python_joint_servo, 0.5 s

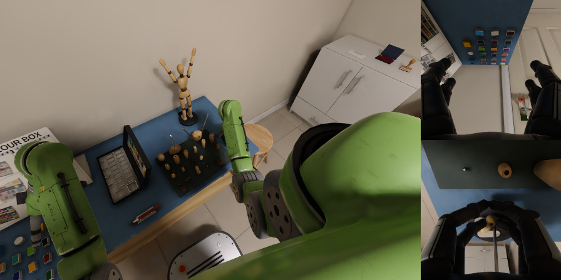R joints 20 10 18 80 126 131 101, 500 -377 776, 2 -12 -99, 99 16 0, 0, tips 19 -10 144, 18 6 143, -18 15 146, -18 -15 146. L joints 0 -32 90 61 27 -156 53, 427 342 976, -5 58 -81, -100 -9 0, 125, tips 18 70 147, 18 -70 146, -18 -70 147, -18 70 147. Torso joints 680. Base. Head -29 54. Camera 97 -36 1517, 51 -28 -81, -49 -87 0
right.servo_j([0.348, 0.166, 0.318, 1.397, 2.198, 2.293, 1.765])
right.gripper.move(0.000)
right.move_thumb(0.019, -0.010, 0.144)
right.move_index(0.018, 0.006, 0.143)
right.move_middle(-0.018, 0.015, 0.146)
right.move_ring(-0.018, -0.015, 0.146)
left.servo_j([-0.003, -0.558, 1.568, 1.065, 0.470, -2.729, 0.931])
left.gripper.move(0.125)
left.move_thumb(0.018, 0.070, 0.147)
left.move_index(0.018, -0.070, 0.146)
left.move_middle(-0.018, -0.070, 0.147)
left.move_ring(-0.018, 0.070, 0.147)
torso.move(0.680)
base.move(0.000, 0.000, 0.000)
head.move(-0.508, 0.950)

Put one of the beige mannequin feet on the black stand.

right.servo_j([0.285, 0.004, 0.712, 1.359, 1.699, 2.871, 1.666])
right.move_thumb(0.019, -0.010, 0.143)
right.move_index(0.018, 0.005, 0.143)
right.move_middle(-0.018, 0.005, 0.143)
right.move_ring(-0.018, -0.005, 0.142)
left.gripper.move(0.124)
